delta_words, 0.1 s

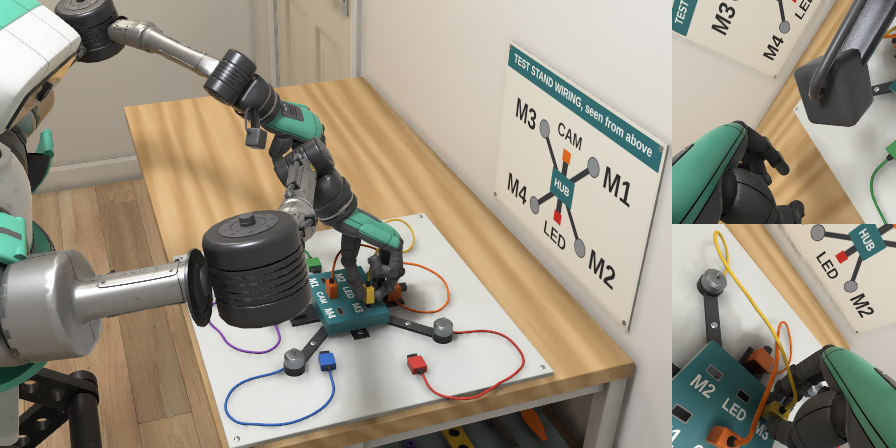R 47 726 1018, -1 97 -24, 94 9 32, 10, tips 15 32 125, 24 56 126, 6 57 125, -10 41 66, -22 39 59. L -64 642 1231, -8 94 33, -97 0 -25, 17, tips 15 -24 124, 15 -69 125, 7 -44 74, -10 -40 66, -21 -39 60. Base. Camera 779, 0 52 86, 100 0 0

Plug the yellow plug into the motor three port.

R right 0 close 10t502519494i498492497m500495497r500500497l501500498 L right 0 open 1t500501500i500500500m500500500r500500499l500500500 B500500500
